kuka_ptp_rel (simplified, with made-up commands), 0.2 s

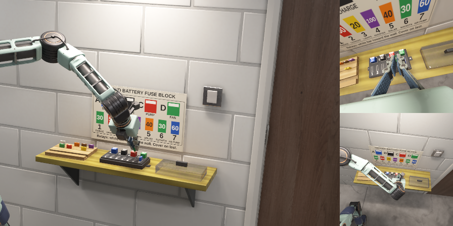R joints 50 78 -59 85 -67 -85 -127, 266 -602 825, 69 -15 -71, -22 -97 0, 5. Torso joints 352. Base. Camera -1355 -839 1355, 97 6 -23, 8 -100 6

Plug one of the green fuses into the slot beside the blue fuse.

PTP_REL {A1 1.03, A2 1.49, A3 0.86, A4 -1.65, A5 0.29, A6 0.22, A7 -0.34}
GRIP(0.0)
